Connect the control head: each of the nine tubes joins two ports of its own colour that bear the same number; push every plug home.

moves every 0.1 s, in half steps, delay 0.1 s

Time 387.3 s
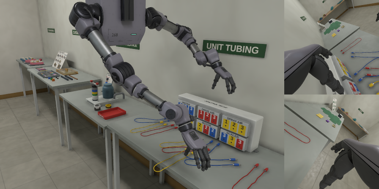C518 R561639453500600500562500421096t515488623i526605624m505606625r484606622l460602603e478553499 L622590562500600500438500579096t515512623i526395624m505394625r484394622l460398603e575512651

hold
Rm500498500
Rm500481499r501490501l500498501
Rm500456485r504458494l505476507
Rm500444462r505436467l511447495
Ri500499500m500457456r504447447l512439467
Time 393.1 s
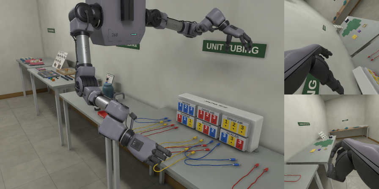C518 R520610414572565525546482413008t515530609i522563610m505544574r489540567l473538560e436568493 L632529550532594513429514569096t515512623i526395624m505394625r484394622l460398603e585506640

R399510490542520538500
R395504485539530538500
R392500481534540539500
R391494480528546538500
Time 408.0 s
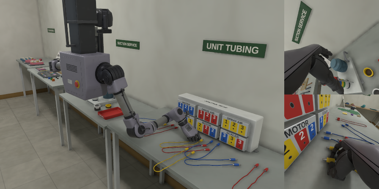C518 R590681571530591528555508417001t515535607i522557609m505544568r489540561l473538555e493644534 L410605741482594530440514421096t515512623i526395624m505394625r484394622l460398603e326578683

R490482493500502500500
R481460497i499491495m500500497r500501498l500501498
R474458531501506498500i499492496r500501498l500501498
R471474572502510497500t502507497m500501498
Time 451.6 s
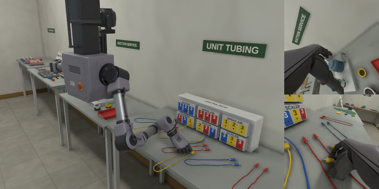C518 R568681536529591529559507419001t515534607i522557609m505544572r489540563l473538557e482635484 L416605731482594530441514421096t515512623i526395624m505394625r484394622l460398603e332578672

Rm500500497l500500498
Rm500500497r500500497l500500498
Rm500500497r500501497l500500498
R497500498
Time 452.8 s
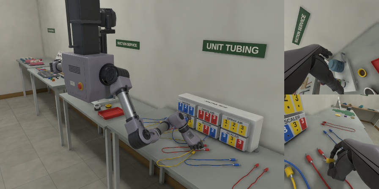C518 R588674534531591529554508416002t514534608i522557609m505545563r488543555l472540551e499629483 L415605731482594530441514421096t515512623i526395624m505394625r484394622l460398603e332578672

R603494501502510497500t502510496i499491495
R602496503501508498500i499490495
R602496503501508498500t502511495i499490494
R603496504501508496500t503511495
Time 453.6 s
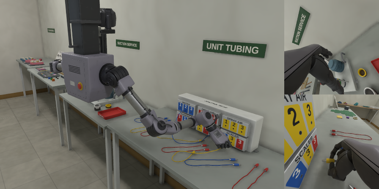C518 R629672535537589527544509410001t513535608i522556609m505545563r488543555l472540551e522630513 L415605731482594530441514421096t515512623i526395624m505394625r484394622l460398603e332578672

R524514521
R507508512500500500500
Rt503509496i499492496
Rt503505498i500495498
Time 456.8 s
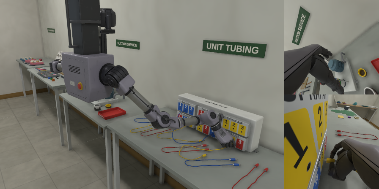C518 R636674541538589526541509409001t514535608i522556609m505545563r488543555l472540551e528626528 L415605731482594530441514421096t515512623i526395624m505394625r484394622l460398603e332578672

hold
hold
R504500505502504497500t505518491i499483489m500500501r500499501l500500501
R507498507506510492500t507527482i498475480
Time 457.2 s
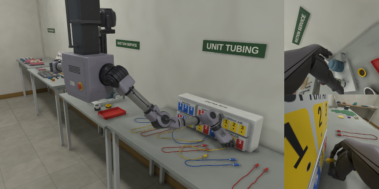C518 R636674541538589526541509409001t514535608i522556609m505545563r488543555l472540551e528626528 L415605731482594530441514421096t515512623i526395624m505394625r484394622l460398603e332578672

R509496516509514489500t508530479i498473477
R512492522511518488500t509530479i498472476m500500499
R513488528512518486500r500501500l500500499
R515486534513514487500t511528480
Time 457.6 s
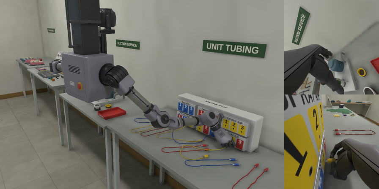C518 R638674542547584526531512406000t510539607i522557609m505545563r488542557l472540552e528627530 L415606730482594530441514421096t515512623i526395624m505394625r484394622l460398603e332578672

R519486537512510489500t511527480i498470475
R520484538511506488500
R522484536508502491500
R519486532t513523482i497467474r500500499
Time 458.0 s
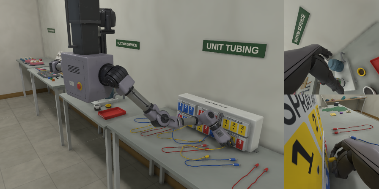C518 R639673544555579527525516404000t507544605i522560610m505545563r488543557l472540551e528626534 L415606730482594530441514421096t515512623i526395624m505394625r484394622l460398603e332578672

R519486529503498495500
hold
hold
hold
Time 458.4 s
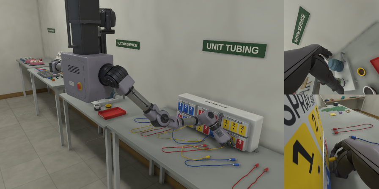C518 R639673544556579527524516404000t507545605i522561610m505545563r488544556l472540551e528626534 L415606730482594530441514421096t515512623i526395624m505394625r484394622l460398603e332578672

hold
R518484534
R520484538
R519484539
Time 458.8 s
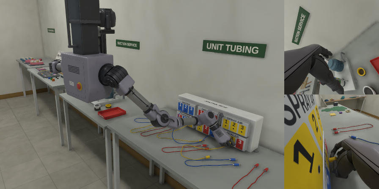C518 R639673544555579527524516404000t507545605i522561610m505545563r488544556l472540551e528626534 L415606730482594530441514421096t515512623i526395624m505394625r484394622l460398603e332578672

R520484538t514522482i497465473
hold
hold
Ri497464471
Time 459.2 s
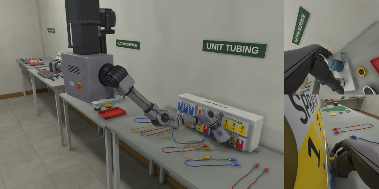C518 R639672546556579527524516404000t507546605i522562611m505545563r488543556l472540551e529626535 L415606730482594530441514421096t515512623i526395624m505394625r484394622l460398603e332578672

hold
R514488526i497466473
R508494513t511514488i498471480m500500502r500499502l500499502
R501500498t507499498i499487493m500500505r500497506l500499504
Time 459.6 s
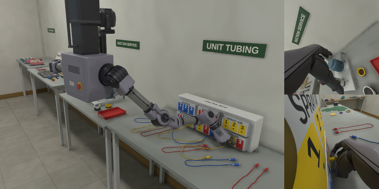C518 R639672546556578528524517404000t507546605i522562611m505545563r488543556l472540551e529626535 L415606730482594530441514421096t515512623i526395624m505394625r484394622l460398603e332578672

R497502493t508485503i500500498m500497508r500499507l501498507
R491498492t506493503i500496499m500499509r500497508l500498507
R475484483t507491502i500499499m500499507r500499507
R456472468499500502500t504492501i500501499m500501504r500499506
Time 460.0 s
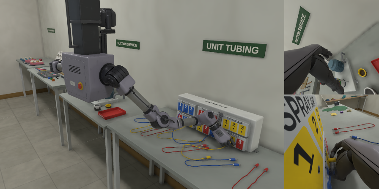C518 R639672544556577529526517405002t513535608i522561611m505543572r489540564l473538558e527628531 L415605731482594530441514421096t515512623i526395624m505394625r484394622l460398603e331578672

R436472452497506505500t502494500i500502498r500500501
R424482442496514509500t500498500
R416494434494522516500i500502501
R414504428492526519500
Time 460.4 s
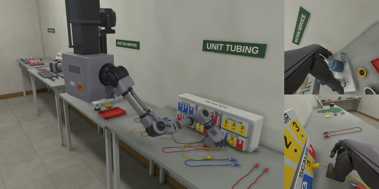C518 R623667532554581522516516403009t516529608i522563609m505544574r489540567l473537559e519631510 L415605731482594530441514421096t515512623i526395624m505394625r484394622l460398603e332578672

R413508425492526519500
R410510423492528519500
R410510423491528520500
R416512427491526518500
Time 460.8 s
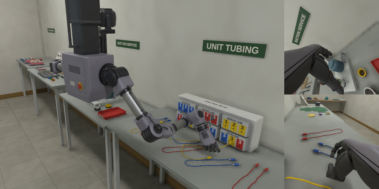C518 R606669518547587510498512401009t516530608i522564610m505544574r489540567l473537559e515629498 L415605731482594530441514421096t515512623i526395624m505394625r484394622l460398603e332578672

R441526448494518513500
R467540470497510508500
R486534488
R495514497499502502500
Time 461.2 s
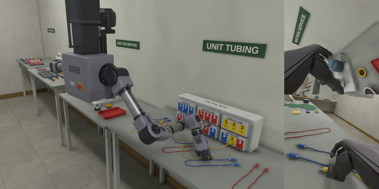C518 R596675509541591502487508401009t516530608i522564610m505544574r489540567l473537559e511626488 L415605731482594530441514421096t515512623i526395624m505394625r484394622l460398603e332578672

hold
hold
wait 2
R502502504500494500500
R502502511500488500500
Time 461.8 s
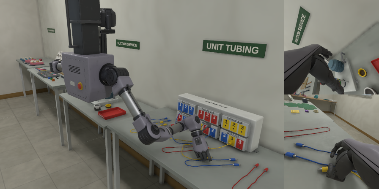C518 R595676509541591502486508401009t516530608i522564610m505544574r489540567l473537559e511627489 L415605731482594530441514421096t515512623i526395624m505394625r484394622l460398603e332578672

R501502513499484502500
R500502514499482502500
R502504516500482500500
R502504516500484500500
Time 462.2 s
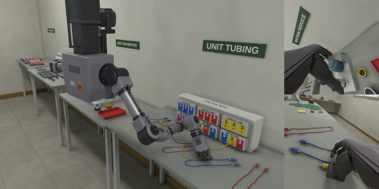C518 R596676511540592505497507400009t516530608i522564610m505544574r489540567l473537559e510627488 L415605731482594530441514421096t515512623i526395624m505394625r484394622l460398603e332578672

R503504514502484501500
R501504513502484501500
R500506514500486500500
R497512515500492500500
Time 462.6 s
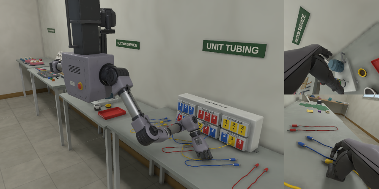C518 R596677514539592510508508401009t516530608i522564610m505544574r489540567l473537559e508627487 L416605731482594530441514421096t515512623i526395624m505394625r484394622l460398603e332578672

R497518515
R498520511
R498514506
hold
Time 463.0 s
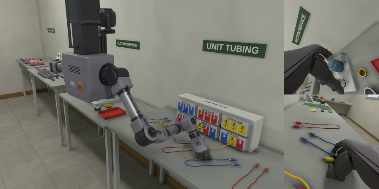C518 R596680517538592512512508401009t516530608i522564610m505544574r489540567l473537559e506631491 L415605731482594530441514421096t515512623i526395624m505394625r484394622l460398603e332578672

Ri500499500
Rt500502500i500498500
Rt500505500i500495500
hold
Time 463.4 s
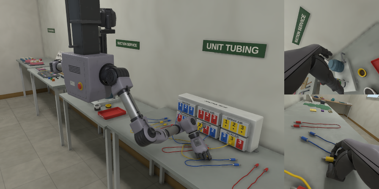C518 R596680517538592512512508401008t516530608i522563610m505544574r489540567l473537559e506631491 L416605731482594530441514421096t515512623i526395624m505394625r484394622l460398603e332578672

R497502501i499495500
Rt500499500i500497500
Rt500501499i500496498m500500499r500500499
Rt500507497i499492496m500500497r500500497l500500498
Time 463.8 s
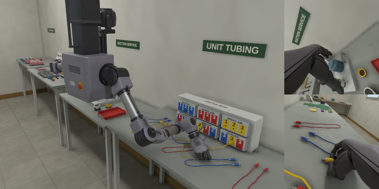C518 R595680517538592512512508401003t516534608i522559610m505544574r489540567l473537559e506631491 L416605731482594530441514421096t515512623i526395624m505394625r484394622l460398603e332578672

Rt501511495i499489494
Rm500500497r500500497l500500497
Rm500500497r500500497
Rt502510496m500500497r500500497l500500498
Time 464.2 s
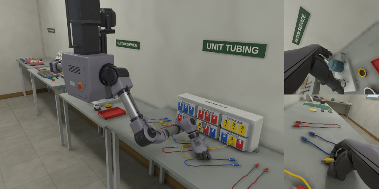C518 R595681517538592512512508401001t515535607i522557609m505544571r489540564l473537557e506631491 L416605731482594530441514421096t515512623i526395624m505394625r484394622l460398603e332578672

Rm500500497r500500497l500500498
Ri499490495m500500497r500500497l500500498
R498498499
R492478497m500500497r500501497l500501498
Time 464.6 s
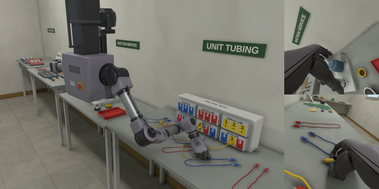C518 R595680517538592512512508401000t515535608i522557609m505544568r489540560l473537555e506631491 L416605731482594530441514421096t515512623i526395624m505394625r484394622l460398603e332578672

R492454494501498498500t502509497i499491496m500500497l500501498
R523440498501492498500t502506498i500494498l500501498
R562440505501486498500t502507497i499493497m500501498r500501499l500501498
R585444516501484498500t502506497i500494497
